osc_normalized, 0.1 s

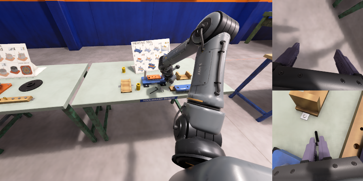R 69 -793 898, -34 -48 -80, -82 58 0, 12. L 503 95 635, 23 -25 -94, -36 -92 16, 94. Base. Head -73 43. Camera 184 -80 1396, 21 -70 -68, -96 -29 0

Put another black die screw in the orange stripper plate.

[-0.002, 0.000, 0.111, 0.000, 0.000, 0.000, 1.00, 0.000, 0.000, 0.000, 0.000, 0.000, 0.000, -1.00, 0.000, 0.000, 0.000, 0.000, 0.000]
